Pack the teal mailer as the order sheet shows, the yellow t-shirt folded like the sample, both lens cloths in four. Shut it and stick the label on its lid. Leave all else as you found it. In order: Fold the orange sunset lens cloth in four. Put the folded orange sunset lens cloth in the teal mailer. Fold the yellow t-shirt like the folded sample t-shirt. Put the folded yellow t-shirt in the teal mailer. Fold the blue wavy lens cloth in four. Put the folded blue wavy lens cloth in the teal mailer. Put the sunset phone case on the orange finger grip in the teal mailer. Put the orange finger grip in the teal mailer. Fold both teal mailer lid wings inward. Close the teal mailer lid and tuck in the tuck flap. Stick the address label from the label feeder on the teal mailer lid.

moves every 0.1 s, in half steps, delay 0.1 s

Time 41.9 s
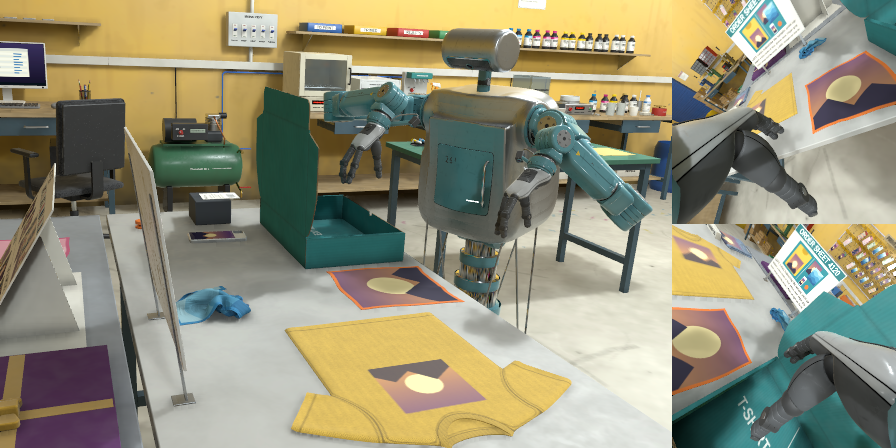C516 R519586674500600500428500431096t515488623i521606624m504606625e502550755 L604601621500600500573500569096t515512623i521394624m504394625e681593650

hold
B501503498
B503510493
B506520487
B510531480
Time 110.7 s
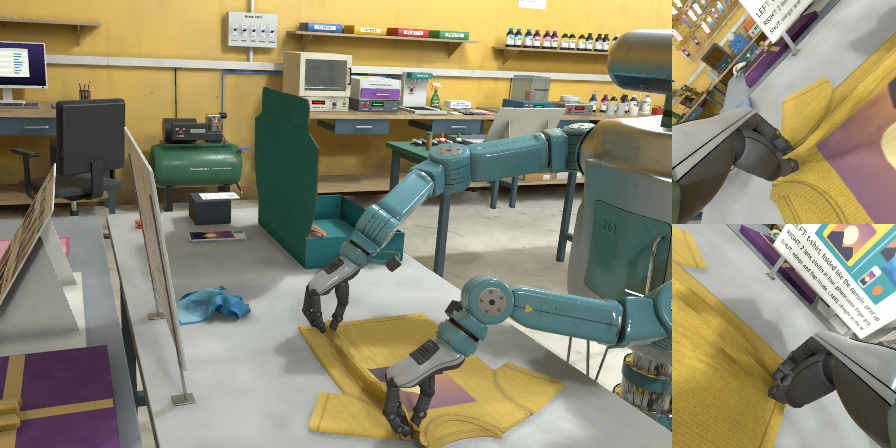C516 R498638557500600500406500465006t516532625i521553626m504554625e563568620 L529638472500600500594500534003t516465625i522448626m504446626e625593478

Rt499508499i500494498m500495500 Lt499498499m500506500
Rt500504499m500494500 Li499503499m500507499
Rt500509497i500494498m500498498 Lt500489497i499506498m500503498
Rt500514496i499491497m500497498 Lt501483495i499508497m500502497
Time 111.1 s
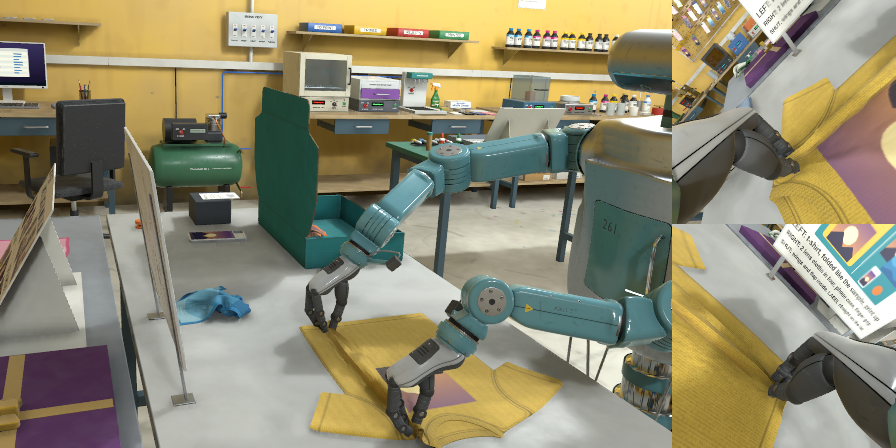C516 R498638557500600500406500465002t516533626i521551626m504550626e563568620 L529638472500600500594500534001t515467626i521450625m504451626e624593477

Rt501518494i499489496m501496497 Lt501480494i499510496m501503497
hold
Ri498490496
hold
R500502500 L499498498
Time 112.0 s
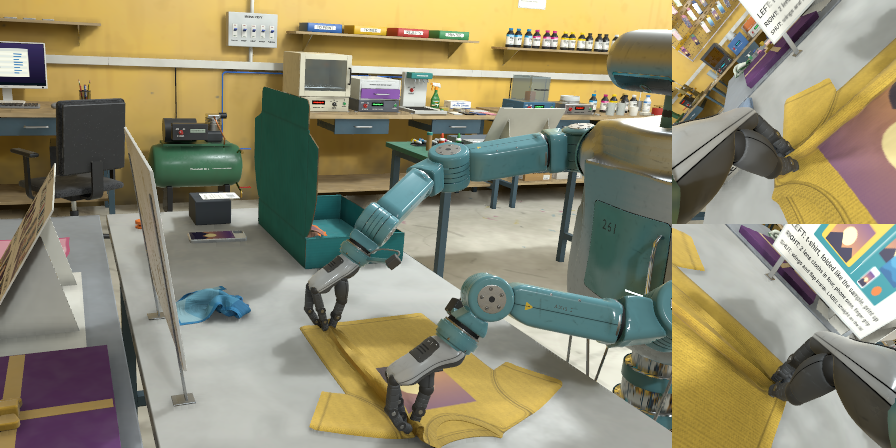C516 R498637557500600500406500465001t515534625i521550625m505550626e563567621 L529637471501600500594499534000t515464625i521449626m505449626e624593477

R500474500 L500474500
R498472501 L500474500
R500472500 L500472500
R499464498 L499464498498500501500
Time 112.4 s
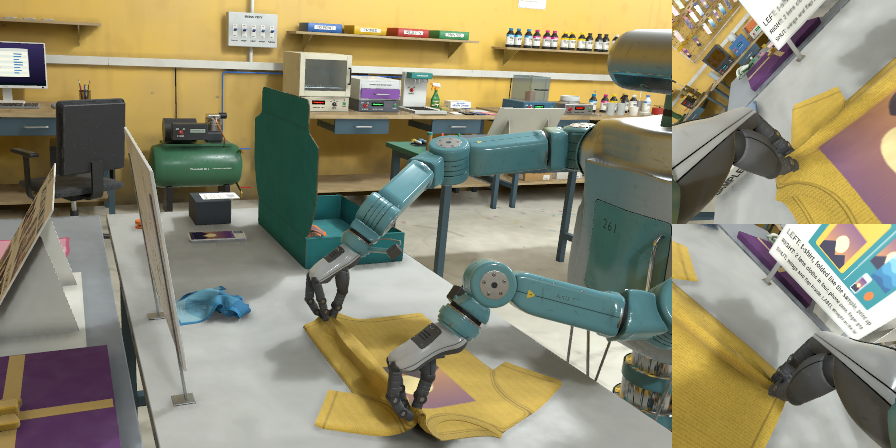C516 R498631557500600500406500465001t515534625i521550625m505550626e563564622 L529631472500600500594500534000t515464625i521449626m505449626e624591476

R499458498498500501500 L499458498500500503500
R497452500498500504500 L499452498498500504500
R497446500498500507500 L497446500498500507500
R497442500498500507500 L497442500498500507500
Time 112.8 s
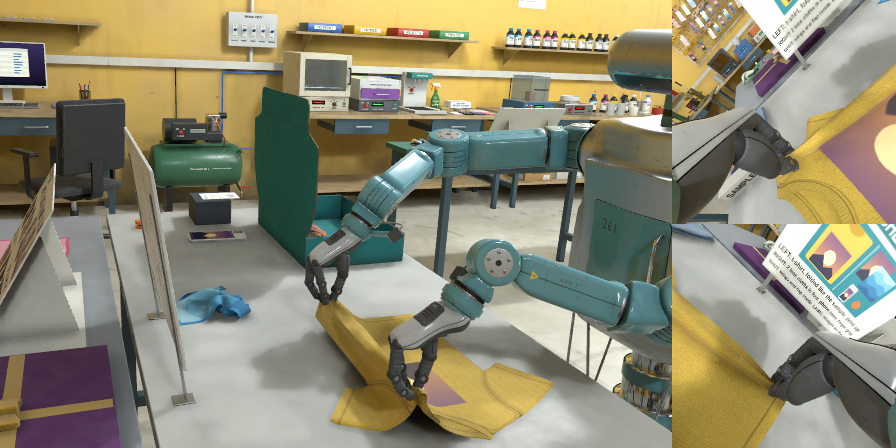C516 R497622557498600499406498465001t515534625i521550625m505550626e562560624 L529622471498600499594502534000t515464625i521449626m505449626e624589475

R496442498498500507500 L497444497498500507500
R497452500497500505500e499472511 L496452498497500505500
R499464498497500505500 L497464500497500505500
R499480498 L498478501
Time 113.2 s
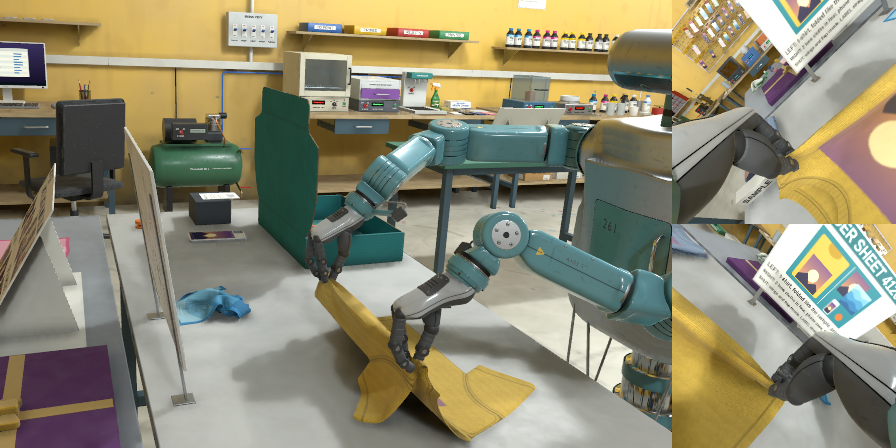C516 R496612556493600498406493466001t515534625i521550625m505550626e562554627 L528612471494600498594507534000t515464625i521449626m505449626e623586473

R500492500
hold
L500500500
hold
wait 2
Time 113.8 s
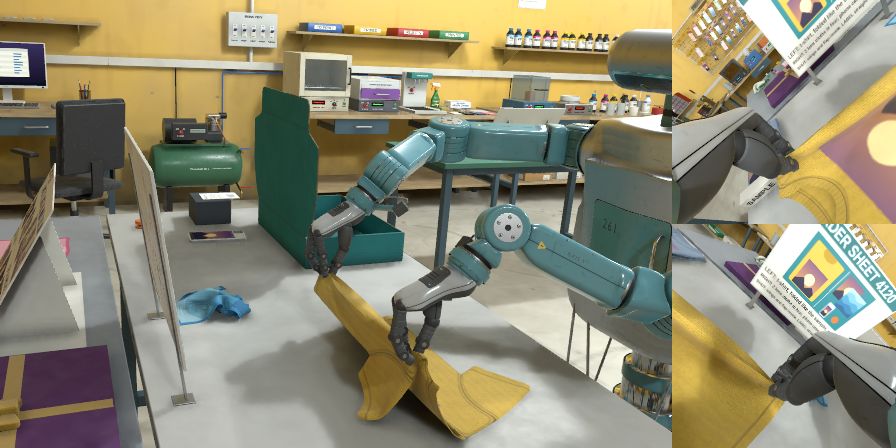C516 R496609556492600497406491466001t515534625i521550625m505550626e562553628 L528609471492600497594509534000t515464625i521449626m505449626e623586473

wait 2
R499488498500500503500 L499488498500500503500
R497476500498500504500 L499474498498500504500
R497462500498500507500 L499462498497500505500
R497456500498500507500 L497456500498500507500
R496448498498500507500t501517495 L496450498498500507500
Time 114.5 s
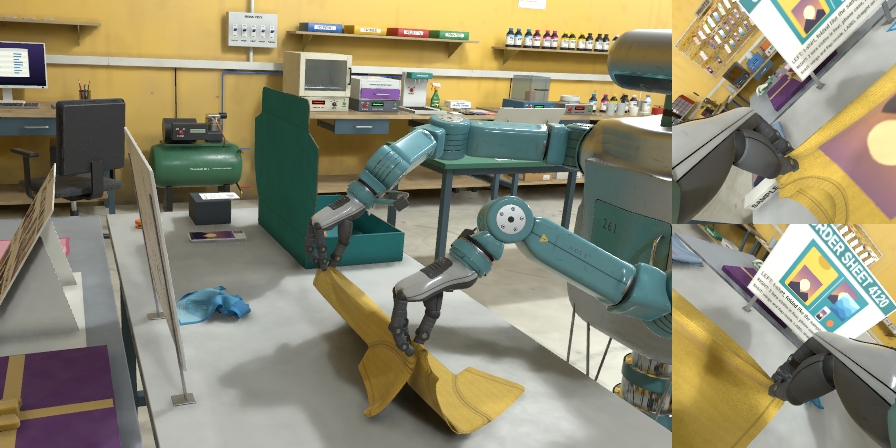C516 R496605556489599496407488466001t515534625i521550625m505550626e562551629 L527604471489599496593511534000t515464625i521449626m505449626e623585472

R496444498496500508500 L496444498496500508500e495478488
R496440498495500510500 L496438498495500510500
R496438498495500510500e503470510 L496438498495500510500
R496438498498500510500 L496438498498500510500
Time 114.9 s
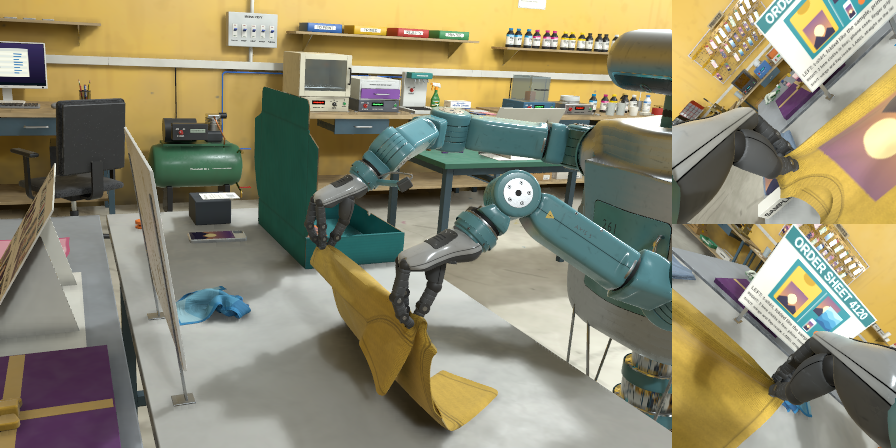C516 R495595556484599494407483466001t515534625i521550625m505550626e562547631 L526595470484599494593517534000t515464625i521449626m505449626e622581470

R496440498498500510500 L495442497498500510500
R495444497496500508500 L495446497496500508500
R493450498496500508500 L493448498495500510500
R490454498496500508500 L493452498496500508500
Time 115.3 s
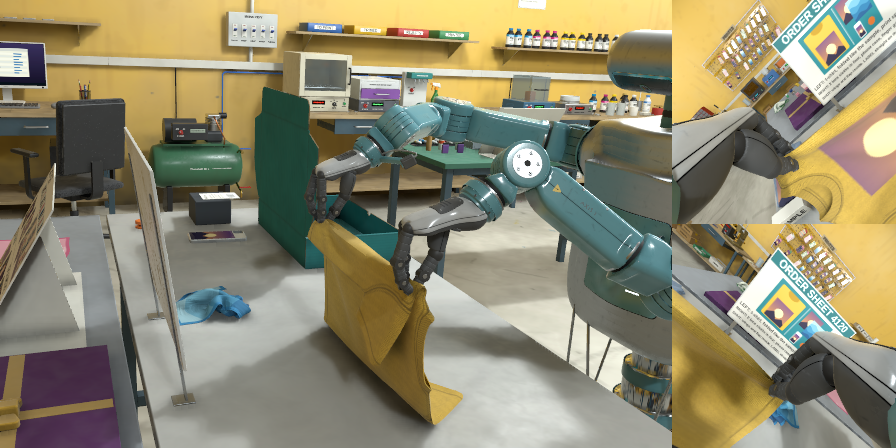C516 R493580555477597491409475467001t515534625i521550625m505550626e563541632 L525581470477597492591525533000t515464625i521449626m505448626e620576470

R492456496496500508500 L490454498496500508500
R490456495495500510500 L489456496496500508500
R486456496496500511500 L488456495496500511500
R484456493496500511500e504480492 L486456493496500511500
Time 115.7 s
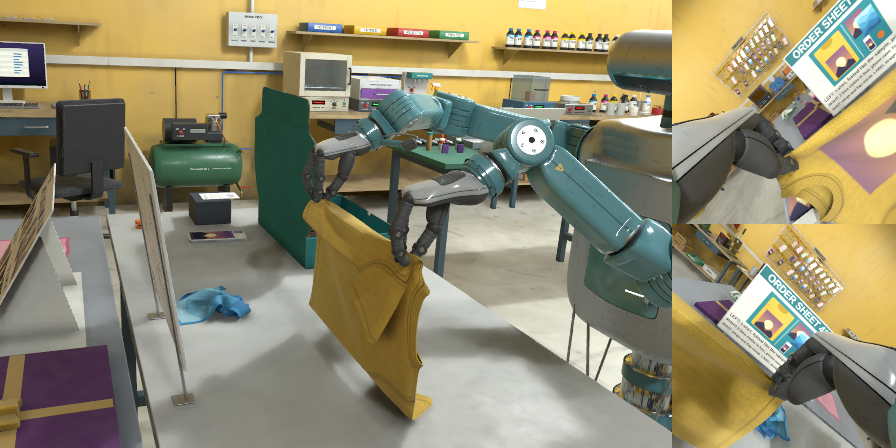C516 R491571554470595489411468468001t515534625i521550625m505550626e564539632 L523571469471595489589531533000t515464625i521449626m505448626e619572470

R484456493498500510500 L484456493496500511500
R484456493496500508500 L482458491496500508500
R482458494495500510500 L482460494496500508500
R482462494495500510500 L483462496496500508500
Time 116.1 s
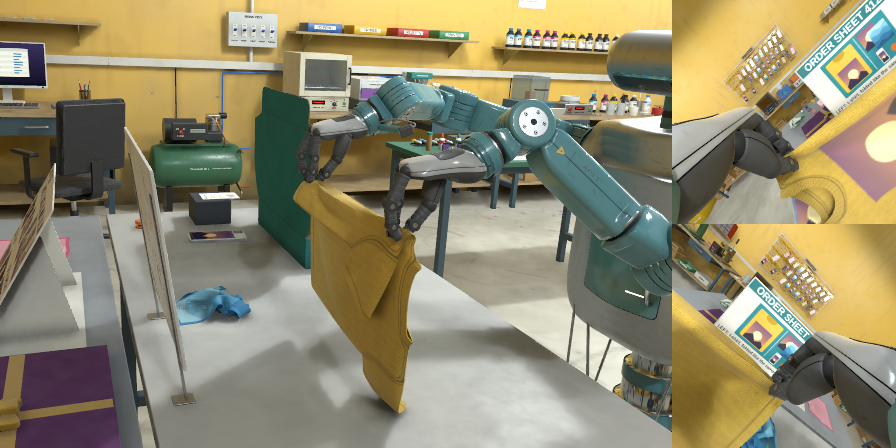C516 R487561553464592487413462468001t515534625i521550625m505550626e564535630 L519561468464592487587538532000t515464625i521449626m505448626e617567471

R485466495498500510500 L485464495495500510500
R486470496498500507500 L486470493496500508500
R488474495498500507500 L488474495498500507500
R490480495 L490480495498500504500
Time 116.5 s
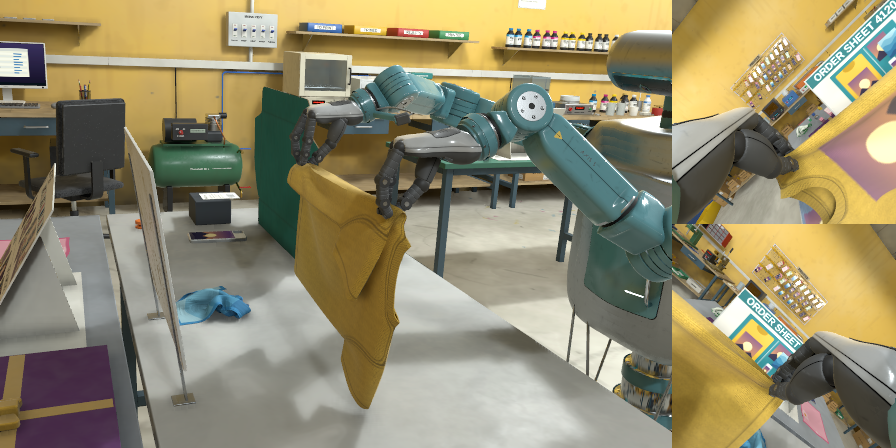C516 R484554552458590485416456469001t515534625i521550625m505550626e564534627 L515554466458590485584544531000t515464625i521449626m505448626e615563472

R495486497498500504500 L493484498498500504500
R497492500
hold
hold
